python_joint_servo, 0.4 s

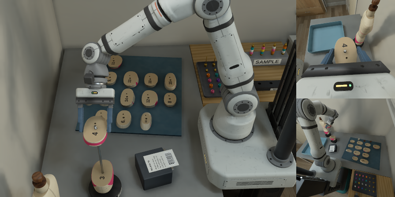R joints 0 16 109 53 64 63, 539 163 343, 4 72 -70, 100 -3 2, 72. Torso joints 538. Base. Camera 404 871 1153, -2 -72 -70, -100 4 0
arm.servo_j([-0.006, 0.281, 1.908, 0.922, 1.117, 1.102])
arm.gripper.move(0.072)
torso.move(0.538)
base.move(0.000, 0.000, 0.000)

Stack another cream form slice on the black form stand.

arm.servo_j([0.005, 0.384, 1.965, 0.998, 1.060, 0.957])
arm.gripper.move(0.068)
